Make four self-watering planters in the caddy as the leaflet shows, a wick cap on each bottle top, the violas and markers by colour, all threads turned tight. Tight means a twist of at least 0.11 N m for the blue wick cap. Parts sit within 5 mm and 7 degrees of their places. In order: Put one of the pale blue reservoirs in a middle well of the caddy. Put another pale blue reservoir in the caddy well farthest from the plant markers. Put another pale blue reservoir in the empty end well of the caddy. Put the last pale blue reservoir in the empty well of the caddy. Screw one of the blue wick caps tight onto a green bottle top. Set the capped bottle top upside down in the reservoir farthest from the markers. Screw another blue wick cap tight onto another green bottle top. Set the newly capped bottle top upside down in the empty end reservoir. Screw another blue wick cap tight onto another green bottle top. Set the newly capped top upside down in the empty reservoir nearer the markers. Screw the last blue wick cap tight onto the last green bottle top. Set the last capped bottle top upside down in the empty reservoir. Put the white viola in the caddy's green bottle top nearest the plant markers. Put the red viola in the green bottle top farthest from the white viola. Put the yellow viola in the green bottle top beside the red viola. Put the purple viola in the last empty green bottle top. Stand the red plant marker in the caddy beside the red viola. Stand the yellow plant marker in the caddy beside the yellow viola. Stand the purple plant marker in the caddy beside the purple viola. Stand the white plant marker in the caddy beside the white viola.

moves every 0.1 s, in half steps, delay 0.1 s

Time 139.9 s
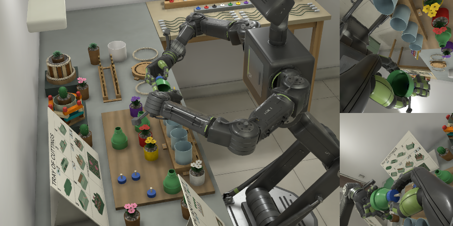C537 R477751646521501402404519479024t514526624i523565625m507565625r490543556l478542550e516757768 L481753626480499598437423487062t515495625i524419625m507418626r490459566l478461560e543741543

R500498498507500473500 L504496499479496594500t500490500i499504500m500503499r500500498l501499498
R502498499508500469500 L506494500476496605500t500482499i499508499m500506498r500500497e561492462
R502500499507502471500 L504494499473498607500l501500497
R500500500507502471500t504524492i499488496m499488495 L502496499473498607500t500484499i499510499m500509499r500500497l501500498
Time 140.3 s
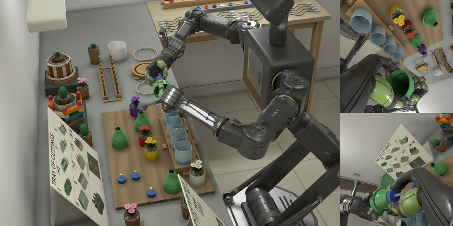C537 R477751645521501402409536480024t514526624i523565625m507565625r490543556l478542550e515751768 L481753626478499598491400497059t516493625i524419626m506419625r490459564l479460558e553740536

R498500501507500471500 L502496499475500601500r500500497l500500498
R500500502507500473500 L504496499478500589500t499485499l500500498
R500500502506502477500 L504496499480498580500r500500497l500500498e530504489
R500498502505502479500 L504498501481498576500
